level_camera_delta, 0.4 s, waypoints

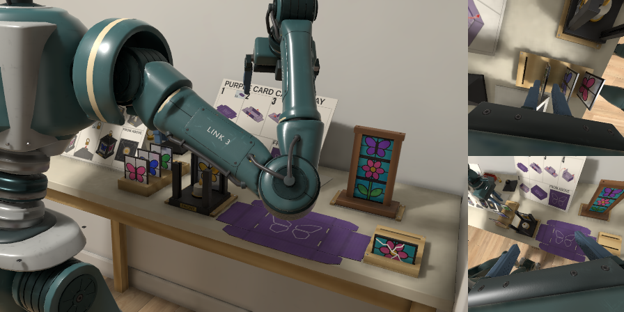R 96 186 912, -3 77 64, 100 1 3, 110. L -196 425 1279, 8 100 -5, -44 -1 -90, 24. Base. Camera 1352, 2 35 94, 100 -5 0

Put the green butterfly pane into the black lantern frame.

R500500500 L500544501501501500500 B500500500
